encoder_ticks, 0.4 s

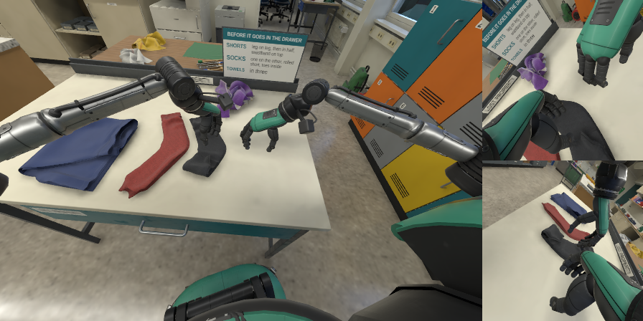R joints 62 70 -55 113 93 -59 -27, 478 -202 850, -1 0 -100, 46 89 -1, 54, tips 15 12 125, 21 81 125, 4 81 125, -13 82 122, -27 83 110. L joints 90 19 -81 87 66 -70 30, 546 -61 863, -13 10 -99, -76 63 16, 42, tips 15 -18 124, 21 -75 125, 4 -75 126, -12 -76 122, -27 -78 110. Torso joints 189. Base. Head -17 41. Camera 162 -25 1227, 58 -22 -79, -29 -96 6
2757,2841,1419,3339,3110,1372,1742,54,15,12,125,21,81,125,4,81,125,-13,82,122,-27,83,110,3073,2260,1126,3041,2800,1246,2384,42,15,-18,124,21,-75,125,4,-75,126,-12,-76,122,-27,-78,110,189,0,0,2048,1852,2517

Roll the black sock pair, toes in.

2757,2841,1419,3339,3109,1371,1743,53,15,12,125,21,81,125,4,81,125,-13,82,122,-27,83,110,3018,2403,1131,3252,2652,1355,2492,42,15,-18,124,21,-75,125,4,-75,126,-12,-75,122,-27,-78,109,189,0,0,2048,1853,2517
